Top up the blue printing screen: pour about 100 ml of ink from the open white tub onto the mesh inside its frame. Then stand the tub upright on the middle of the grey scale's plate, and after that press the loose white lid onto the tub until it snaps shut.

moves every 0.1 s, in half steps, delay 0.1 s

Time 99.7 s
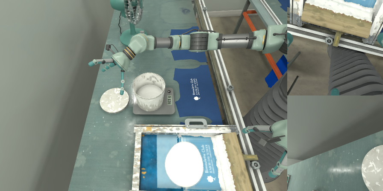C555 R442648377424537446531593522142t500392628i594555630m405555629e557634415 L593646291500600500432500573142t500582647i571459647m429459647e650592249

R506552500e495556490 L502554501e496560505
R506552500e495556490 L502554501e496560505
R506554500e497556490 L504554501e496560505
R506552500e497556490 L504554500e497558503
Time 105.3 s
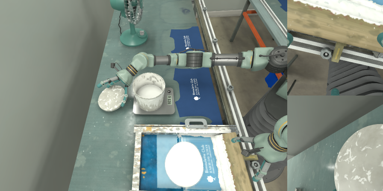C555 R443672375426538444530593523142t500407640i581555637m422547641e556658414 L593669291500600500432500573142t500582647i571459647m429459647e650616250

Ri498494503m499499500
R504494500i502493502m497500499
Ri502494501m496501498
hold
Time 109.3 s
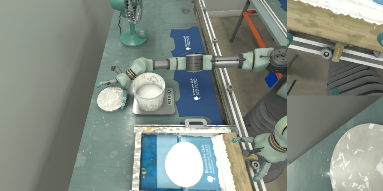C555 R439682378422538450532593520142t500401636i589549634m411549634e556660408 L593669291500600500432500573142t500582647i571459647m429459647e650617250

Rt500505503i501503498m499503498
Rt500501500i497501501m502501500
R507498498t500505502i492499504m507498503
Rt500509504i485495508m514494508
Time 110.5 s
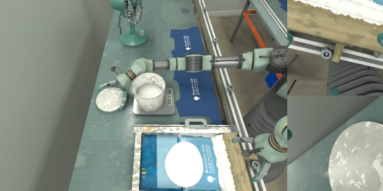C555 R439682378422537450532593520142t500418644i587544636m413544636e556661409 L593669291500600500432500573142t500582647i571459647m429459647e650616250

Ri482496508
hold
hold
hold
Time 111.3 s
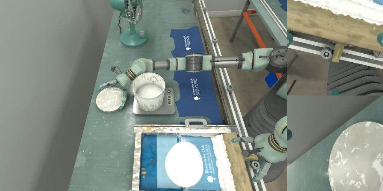C555 R439682378422537450532593520142t500418644i587544636m413544636e556661409 L593669291500600500432500573142t500582647i571459647m429459647e650616250

hold
hold
hold
hold
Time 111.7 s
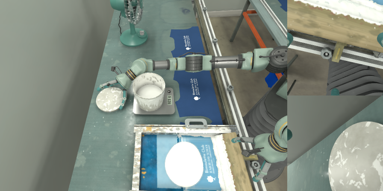C555 R439682378422537450532593520142t500418644i587544636m413544636e556661409 L593669291500600500432500573142t500582647i571459647m429459647e650616250

hold
hold
hold
hold
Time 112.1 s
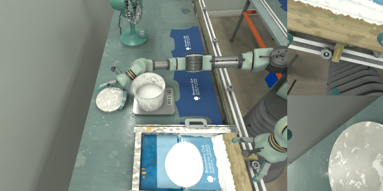C555 R439682378422537450532593520142t500418644i587544636m413544636e556661409 L593669291500600500432500573142t500582647i571459647m429459647e650616250

hold
hold
hold
hold
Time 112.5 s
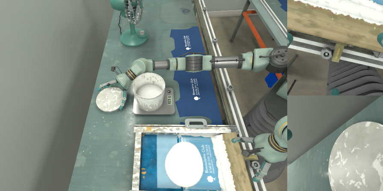C555 R439682378422537450532593520142t500418644i587544636m413544636e556661409 L593669291500600500432500573142t500582647i571459647m429459647e650616250

hold
hold
hold
hold
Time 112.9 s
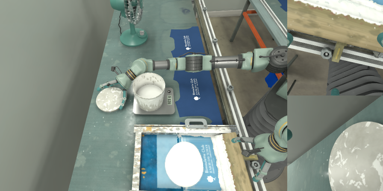C555 R439682378422537450532593520142t500418644i587544636m413544636e556661409 L593669291500600500432500573142t500582647i571459647m429459647e650616250

hold
hold
hold
hold
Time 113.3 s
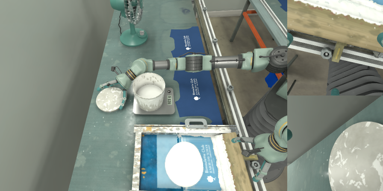C555 R439682378422537450532593520142t500418644i587544636m413544636e556661409 L593669291500600500432500573142t500582647i571459647m429459647e650616250

hold
hold
hold
hold
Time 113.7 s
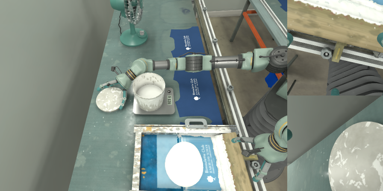C555 R439682378422537450532593520142t500418644i587544636m413544636e556661409 L593669291500600500432500573142t500582647i571459647m429459647e650616250

hold
hold
hold
hold
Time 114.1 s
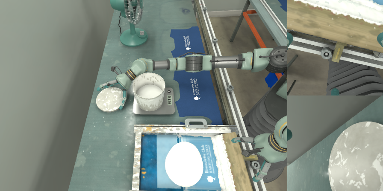C555 R439682378422537450532593520142t500418644i587544636m413544636e556661409 L593669291500600500432500573142t500582647i571459647m429459647e650616250

hold
hold
hold
hold
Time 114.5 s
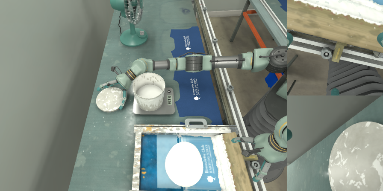C555 R439682378422537450532593520142t500418644i587544636m413544636e556661409 L593669291500600500432500573142t500582647i571459647m429459647e650616250

hold
R506484500
R506472500
R506454500
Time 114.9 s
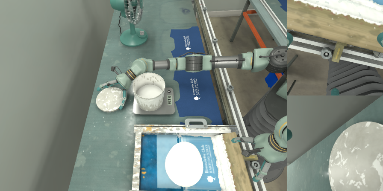C555 R438681378422537450532593520142t500418644i587544636m413544636e556660409 L593669291500600500432500573142t500582647i571459647m429459647e650617250

R509446499
R509448499
R507458498
R506474500
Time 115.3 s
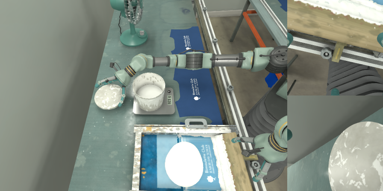C555 R439673378422537450532593520142t500418644i587544636m413544636e555657411 L593669291500600500432500573142t500582647i571459647m429459647e650616250

hold
hold
hold
hold
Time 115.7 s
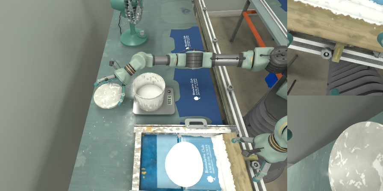C555 R438672378422537450532593520142t500418644i587544636m413544636e555656411 L593669291500600500432500573142t500582647i571459647m429459647e650617250

hold
hold
hold
hold
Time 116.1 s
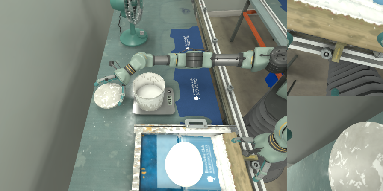C555 R438672378422537450532593520142t500418644i587544636m413544636e555656411 L593669291500600500432500573142t500582647i571459647m429459647e650616250

hold
hold
hold
hold
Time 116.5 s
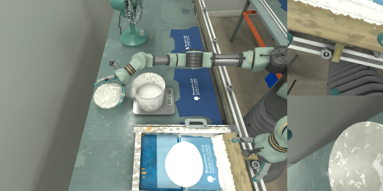C555 R438672378422537450532593520142t500418644i587544636m413544636e555656411 L593669291500600500432500573142t500582647i571459647m429459647e650616250

hold
hold
hold
hold
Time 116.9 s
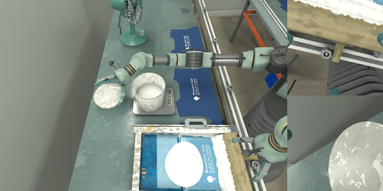C555 R438672378422537450532593520142t500418644i587544636m413544636e555656411 L593669291500600500432500573142t500582647i571459647m429459647e650616250

hold
hold
hold
hold
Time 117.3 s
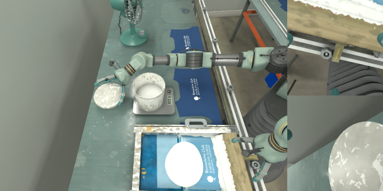C555 R438672378422537450532593520142t500418644i587544636m413544636e555656411 L593669291500600500432500573142t500582647i571459647m429459647e650616250

hold
hold
hold
hold
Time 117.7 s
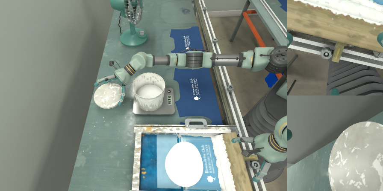C555 R438672378422537450532593520142t500418644i587544636m413544636e555656411 L593669291500600500432500573142t500582647i571459647m429459647e650616250

hold
hold
hold
hold
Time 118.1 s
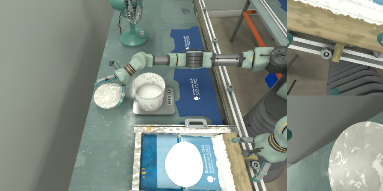C555 R438672378422537450532593520142t500418644i587544636m413544636e555656411 L593669291500600500432500573142t500582647i571459647m429459647e650616250

hold
hold
hold
hold
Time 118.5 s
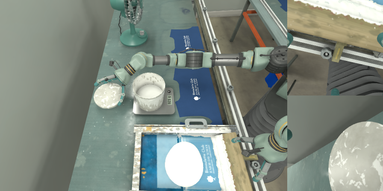C555 R438672378422537450532593520142t500418644i587544636m413544636e555656411 L593669291500600500432500573142t500582647i571459647m429459647e650616250

hold
hold
hold
hold
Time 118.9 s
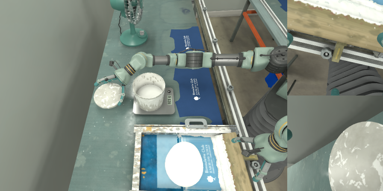C555 R438672378422537450532593520142t500418644i587544636m413544636e555656411 L593669291500600500432500573142t500582647i571459647m429459647e650616250

hold
hold
hold
hold
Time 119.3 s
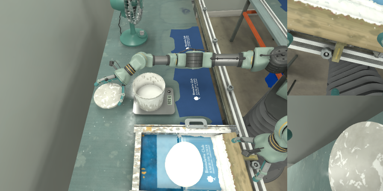C555 R438672378422537450532593520142t500418644i587544636m413544636e555656411 L593669291500600500432500573142t500582647i571459647m429459647e650616250

hold
hold
hold
hold
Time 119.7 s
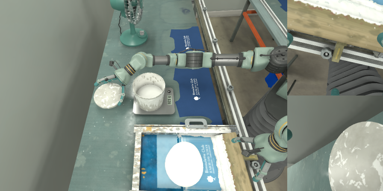C555 R438672378422537450532593520142t500418644i587544636m413544636e555656411 L593669291500600500432500573142t500582647i571459647m429459647e650616250

hold
hold
R507478498
R507456498
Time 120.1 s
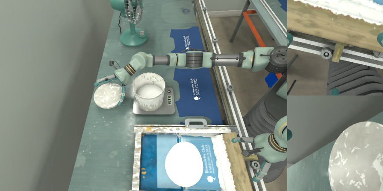C555 R439672378422537450532593520142t500418644i587544636m413544636e555656411 L593669291500600500432500573142t500582647i571459647m429459647e650617250

R506422500
R506398500
R508376501
R511368500500498500500
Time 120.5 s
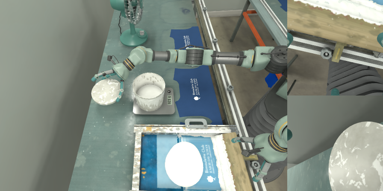C555 R438658378422537450532593520142t500418644i587544636m413544636e554649411 L593669291500600500432500573142t500582647i571459647m429459647e650616250

R526368499500492500500
R546382496500482500500
R572416496500470500500
R592450495500460500500
